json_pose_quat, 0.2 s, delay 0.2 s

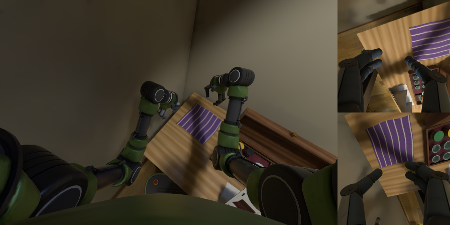R 558 -220 328, 0 0 -100, -74 -67 0, 45, tips 0 -32 146, 12 31 147, -12 31 147. L 457 19 318, 0 0 -100, 53 -85 0, 44, tips 0 31 146, 12 -30 147, -12 -30 147. Base. Head 3 60. Camera 100 3 952, 49 3 -87, 5 -100 0
{"right": {"position": [0.558, -0.220, 0.328], "rotation": [0.000, 0.913, -0.407, -0.001], "gripper": 0.045, "thumb": [0.000, -0.032, 0.146], "index": [0.012, 0.031, 0.147], "middle": [-0.012, 0.031, 0.147]}, "left": {"position": [0.457, 0.019, 0.318], "rotation": [0.001, 0.962, 0.274, -0.002], "gripper": 0.044, "thumb": [0.000, 0.031, 0.146], "index": [0.012, -0.030, 0.147], "middle": [-0.012, -0.030, 0.147]}, "base": [0.000, 0.000, 0.000], "head": [0.051, 1.051]}

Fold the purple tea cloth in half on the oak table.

{"right": {"position": [0.558, -0.221, 0.312], "rotation": [0.000, 0.914, -0.407, -0.002], "index": [0.012, 0.030, 0.147]}, "left": {"position": [0.458, 0.019, 0.302], "gripper": 0.045, "thumb": [0.000, 0.030, 0.146]}, "head": [0.052, 1.050]}
